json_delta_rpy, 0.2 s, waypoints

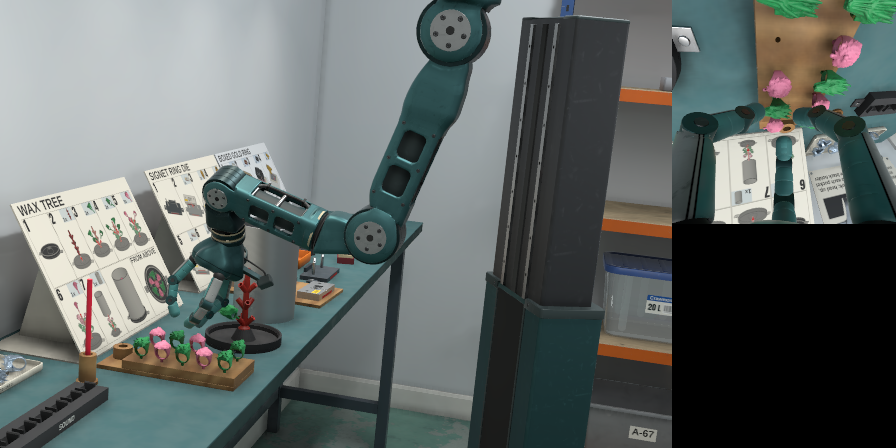R 448 -190 90, 43 4 -90, 70 61 36, 33, tips 0 -31 152, 17 10 152, -21 12 152. Base. Camera 567 1388 570, -22 -96 -19, -97 21 8

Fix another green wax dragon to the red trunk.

{"arm": {"position": {"x": 1.0, "y": 0.3, "z": -2.6}, "thumb": {"thumb_x": 0.0, "thumb_y": 0.1, "thumb_z": -0.1}, "index": {"index_x": 0.0, "index_y": -0.2, "index_z": 0.0}, "middle": {"middle_x": 0.0, "middle_y": -0.3, "middle_z": 0.0}}}
